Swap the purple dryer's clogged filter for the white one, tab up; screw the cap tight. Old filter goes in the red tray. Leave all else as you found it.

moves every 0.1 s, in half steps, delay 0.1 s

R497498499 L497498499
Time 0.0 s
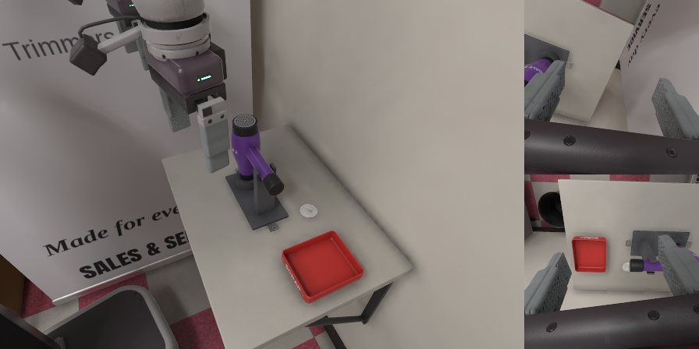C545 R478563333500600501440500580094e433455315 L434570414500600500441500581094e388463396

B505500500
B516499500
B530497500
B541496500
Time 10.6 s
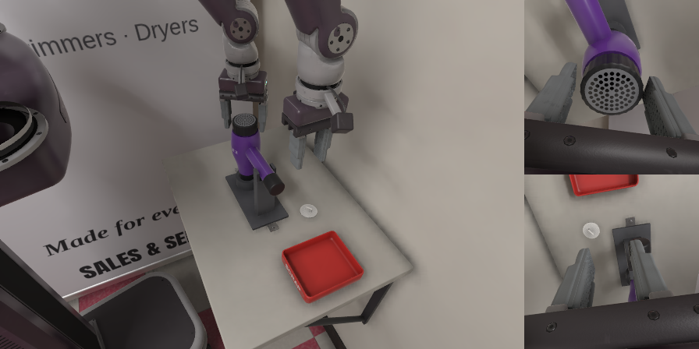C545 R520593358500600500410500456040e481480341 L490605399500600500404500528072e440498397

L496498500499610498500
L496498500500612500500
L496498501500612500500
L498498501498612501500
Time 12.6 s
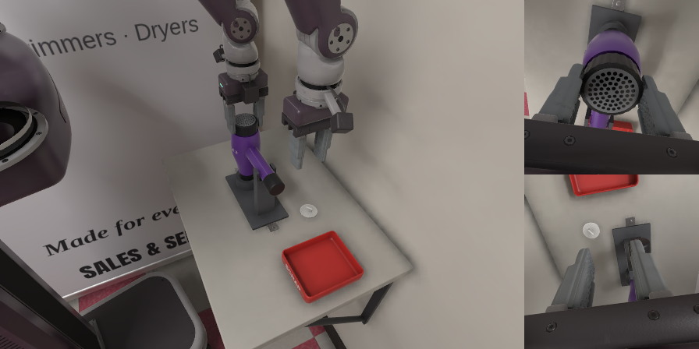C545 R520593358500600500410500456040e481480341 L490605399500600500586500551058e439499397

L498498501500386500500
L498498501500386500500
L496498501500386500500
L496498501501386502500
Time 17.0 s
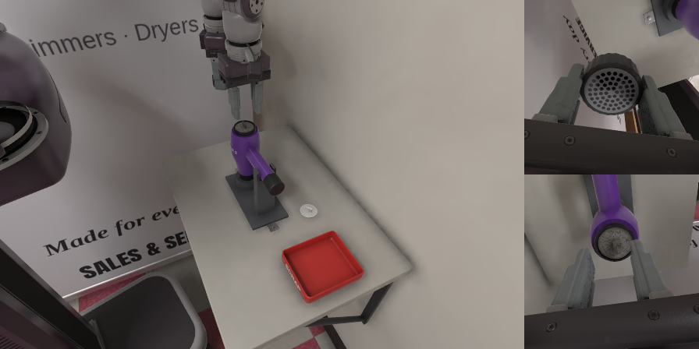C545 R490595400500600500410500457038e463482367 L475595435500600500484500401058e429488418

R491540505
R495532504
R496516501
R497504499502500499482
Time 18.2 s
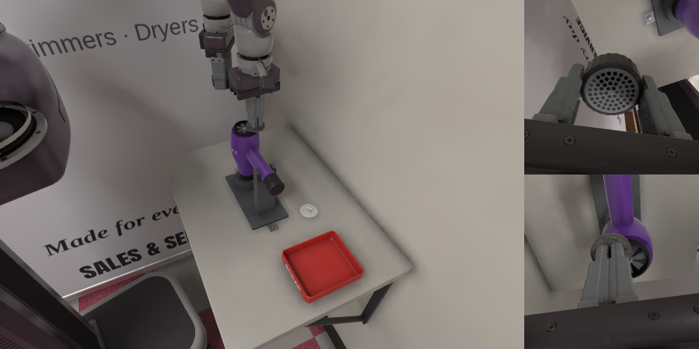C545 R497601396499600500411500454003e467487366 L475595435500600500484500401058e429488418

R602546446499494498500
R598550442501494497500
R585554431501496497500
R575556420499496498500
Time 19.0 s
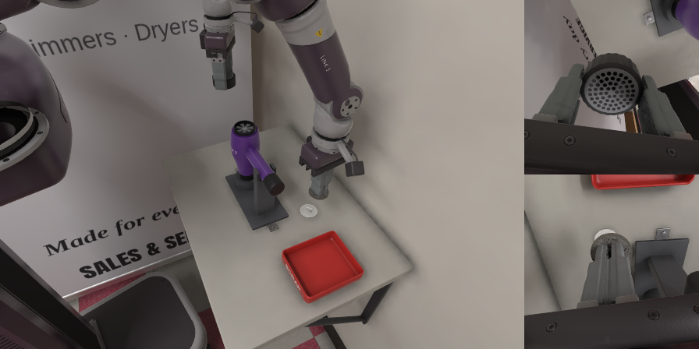C545 R531625364500600501416500446003e491511348 L475595435500600500484500401058e429488418

R492550390499494498500
R487546398499494498500
R486534424
R489520453497498499500
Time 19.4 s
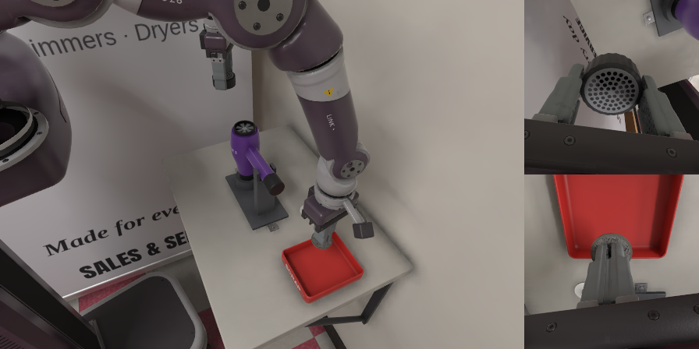C545 R530637339500600501418501443003e496518332 L475595435500600500484500401058e429488418

R493508477
hold
hold
hold
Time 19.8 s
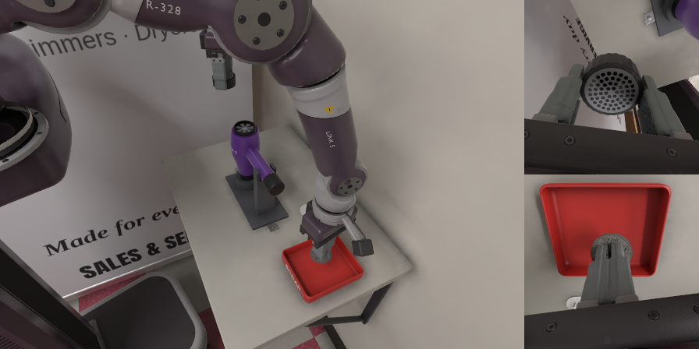C545 R529638336500600500418500442003e496519330 L475595435500600500484500401058e429488418

R498512501
R498528501
R498546501
R498554501
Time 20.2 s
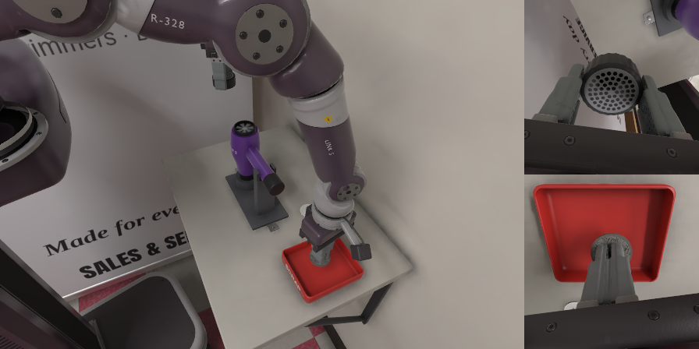C545 R530643336500600500418500442003e497522330 L475595435500600500484500401058e429488418

R496544500
R496526500
R498510501
R498500501500500500517
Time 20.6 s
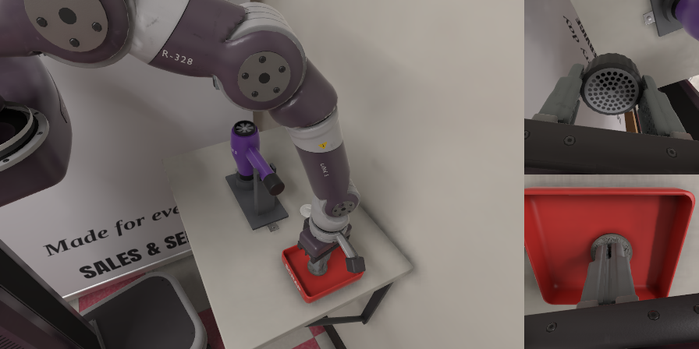C545 R529651336500600500418500442003e496532330 L476595435500600500484500401058e429488418

hold
hold
hold
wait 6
R496476501500494500500
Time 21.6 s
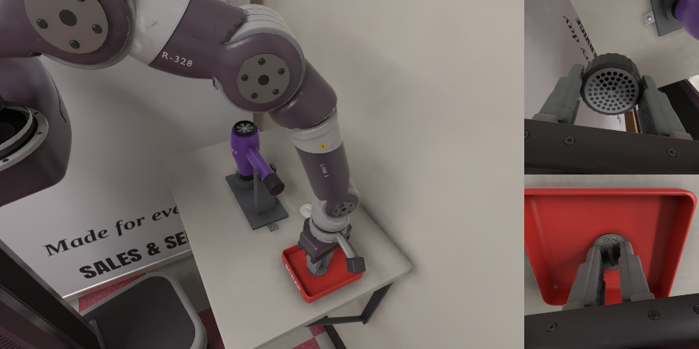C545 R529652336500600500418500442020e496532330 L475595435500600500484500401058e429488418

R498454507500488500503
R500444534500482500500
R504448567500476500510
R511470603500474500500
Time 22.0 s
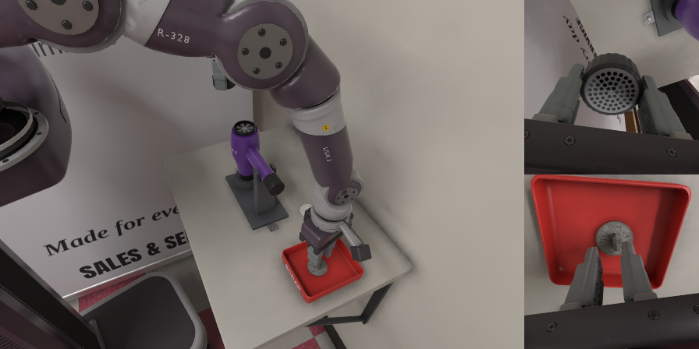C545 R530644340500600500423500436023e496525332 L475595435500600500484500401058e429488418

R513494625500474500507
R508508628500474500500
R499514616502474499503
R482512577502480499500
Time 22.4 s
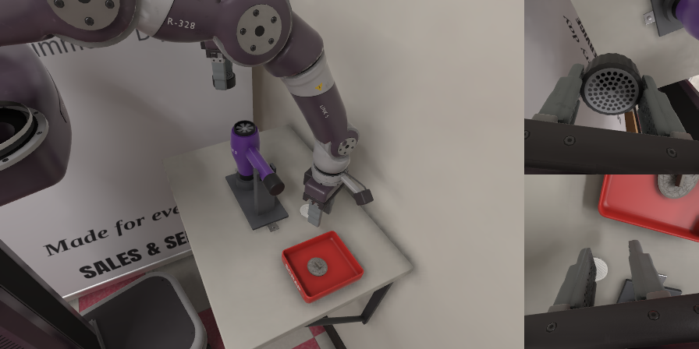C545 R532642368500600499440499420040e491531351 L476595435500600500484500401058e429488418

R471508537502488499500
R479502512502494499500
hold
L498498501
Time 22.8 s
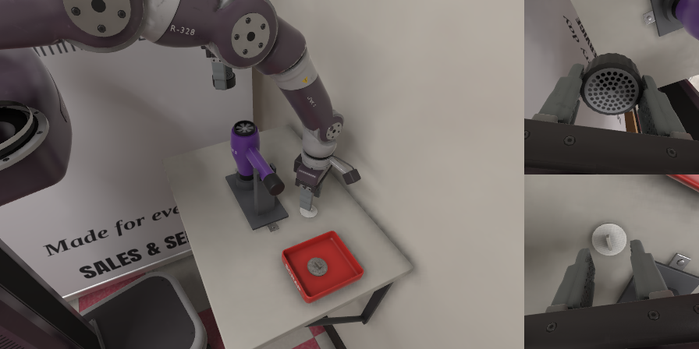C545 R528643376500600500447500415040e489532354 L475595435500600500484500401058e429487418

L498498501
hold
R497498499
R498510501500498500488
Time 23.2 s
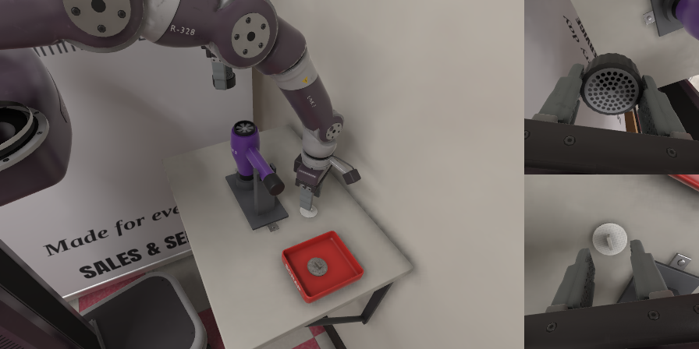C545 R528643376500600500447500415040e489532354 L475595435500600500484500401058e429487418

R499528503500496500500
R499538503500496500492
R499538503500496500500
R498526501
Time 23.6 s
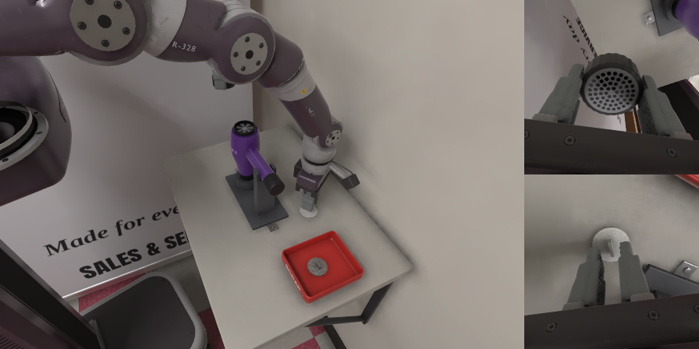C545 R529649376500600500449500414020e489539354 L475595435500600500484500401058e429487418

R497510499
R500498500502500499480
hold
hold
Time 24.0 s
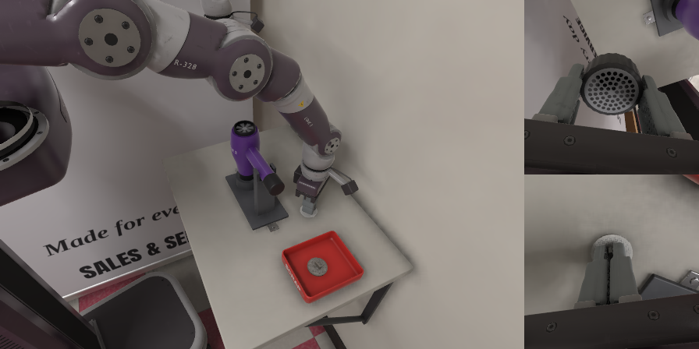C545 R529653377500600500450500414003e488543353 L475595435500600500484500401058e429487418

hold
R496488500
R496470500
R497440499
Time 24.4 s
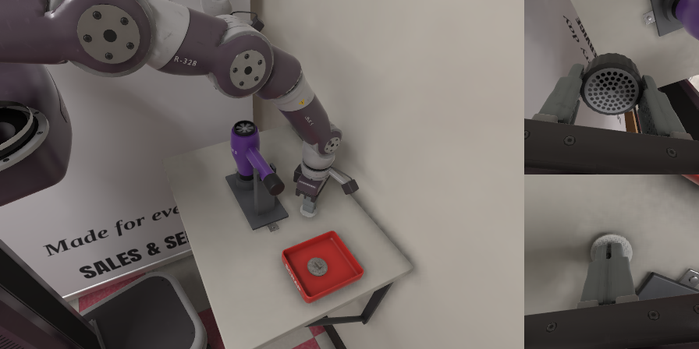C545 R529651377500600500450500414003e488542353 L475595435500600500484500401058e429488418

R497408499
R492386501
R485376506
R473376513
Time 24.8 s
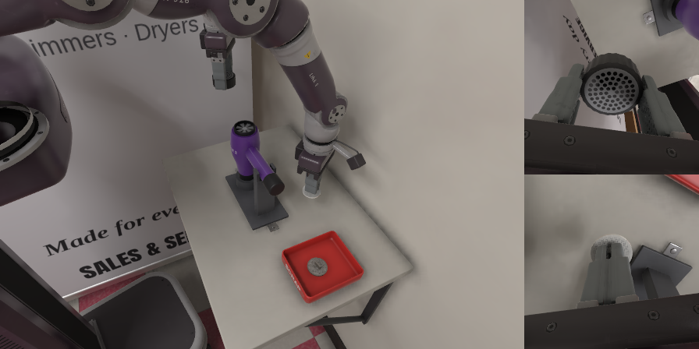C545 R528630377501600501450501414003e489522354 L475595435500600500484500401058e429488418

R457380523
R440394533
R423408544
R411426553
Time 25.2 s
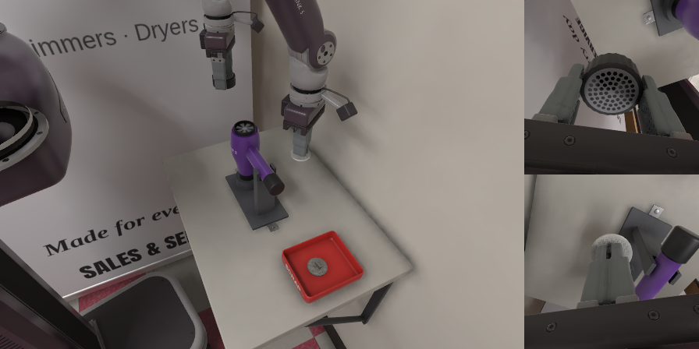C545 R518606383501600501450501414003e482497356 L475595435500600500484500401058e429488418

R401442559
R398462558
R400480557
R421498545
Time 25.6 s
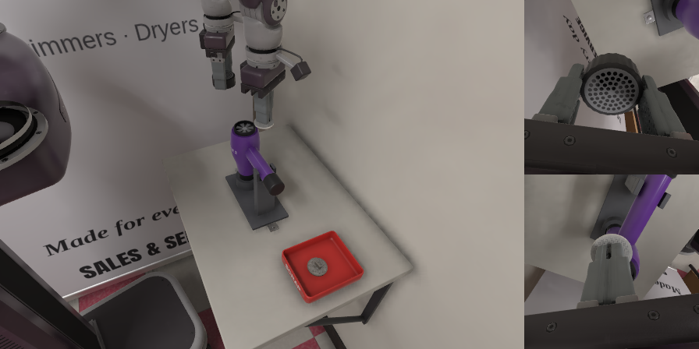C545 R494595397500600500450500414003e465482365 L475595435500600500484500401058e429488418

R454516526
R479522512500500500500
hold
R497502499
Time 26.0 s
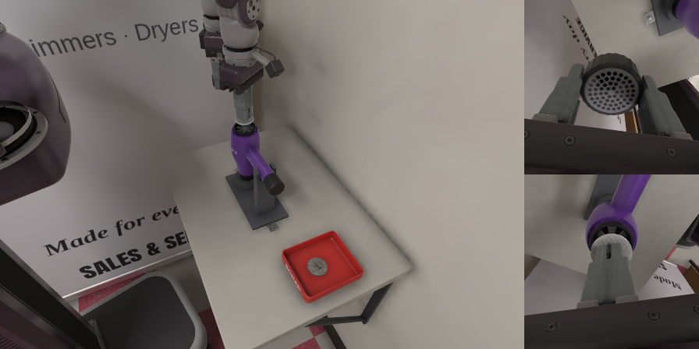C545 R488598401500600500450500414003e462484368 L475595435500600500484500401058e429488418

hold
hold
hold
hold
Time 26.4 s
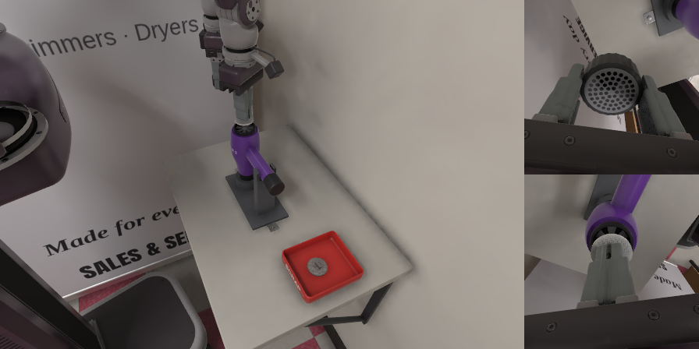C545 R488598401500600500450500414003e462484368 L475595435500600500484500401058e429488418

R499500498
hold
hold
hold
R497508499
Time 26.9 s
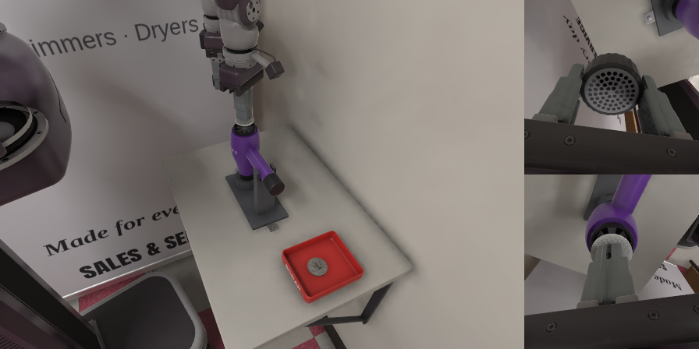C545 R488599401500600500450500414003e462484368 L475595435500600500484500401058e429488418

R497516499
R497518499
R497514499
R499512498
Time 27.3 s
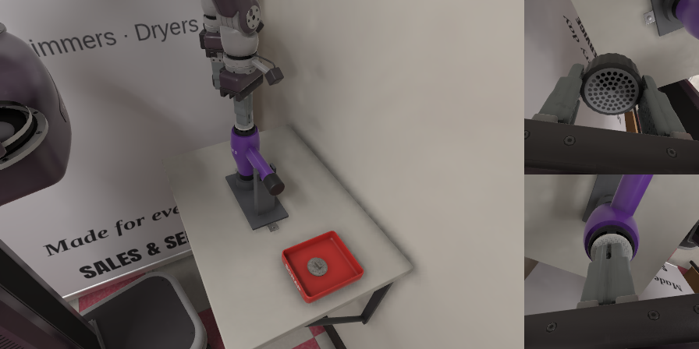C545 R488603401500600500450500414003e463487369 L475595435500600500484500401058e429488418

R499510498
R497506499
R497500499500500500515
hold
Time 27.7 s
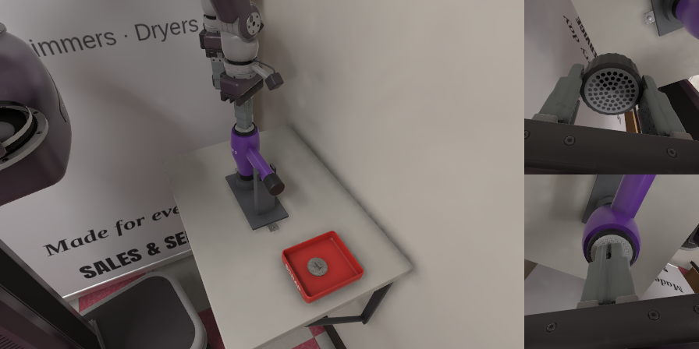C545 R488604400500600500450500414005e464489370 L475595435500600500484500401058e429488418

hold
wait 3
R499484498
R503470492 L499498496
R521470466 L503498484
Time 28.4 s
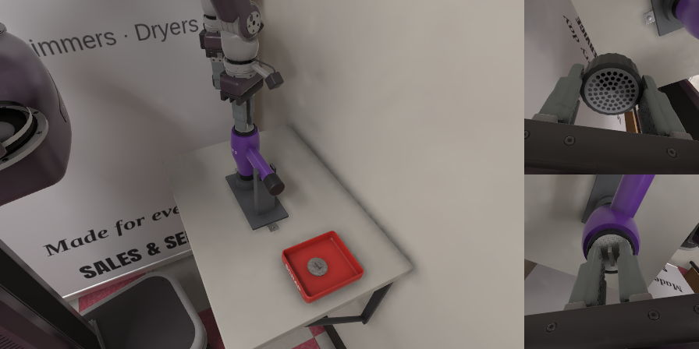C545 R488603400500600500450500414018e464488369 L475595435500600500484500401058e429488418

R541476439500500500518 L511496466
R559482418 L525494435
R571484405500500500528 L536494409
R573488400 L541496395
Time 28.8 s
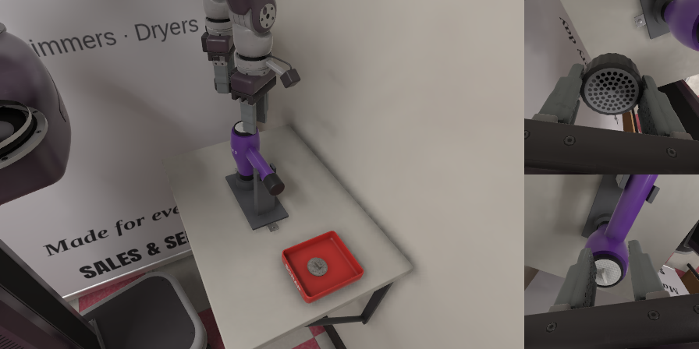C545 R497598389500600500450500414036e468483361 L478595428500600500484500401058e431488413

R573490400500500500519 L544498389
R568490404 L536504403
R561490413497500499514 L527510425
R546492435 L514512458
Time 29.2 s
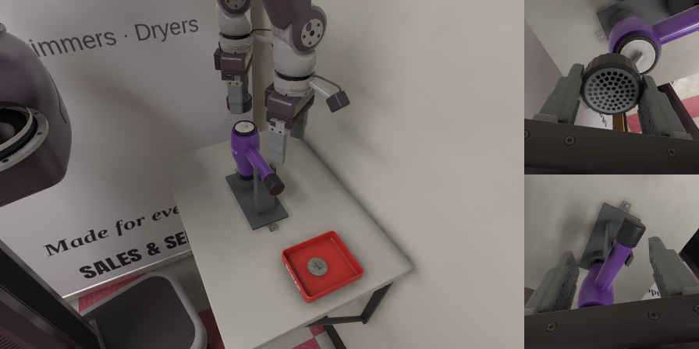C545 R515595365499600501450501414088e479482344 L488595403500600500484500401058e437492398

R527494460 L503508486
R513496482
L496500501
hold
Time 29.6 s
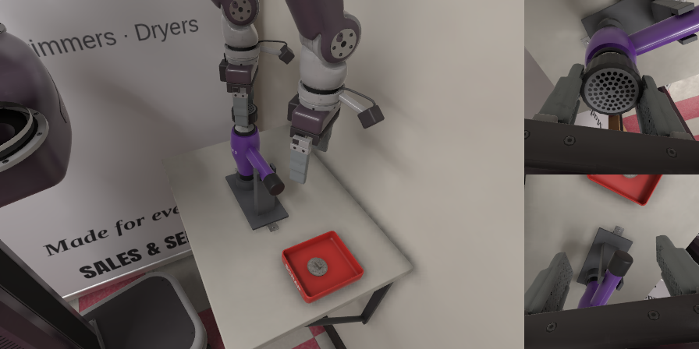C545 R521595357500600500450500414090e481482341 L490597399500600500484500401058e437493397

hold
L496512500
L496528500
L496532501
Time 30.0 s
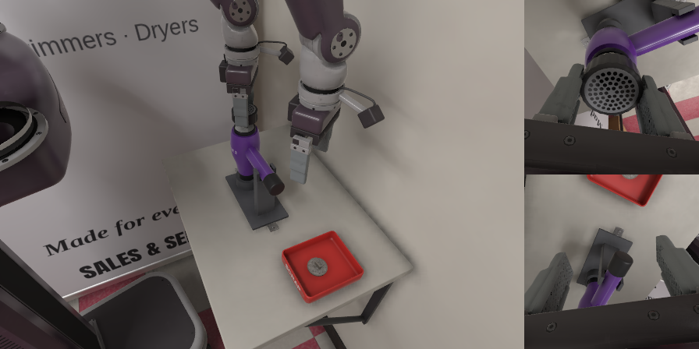C545 R521595357500600500450500414090e481482341 L490598399500600500484500401058e437494397

L496526501502506499500
L496516501502532499500
L496506500499562498500
L496500500497590499500
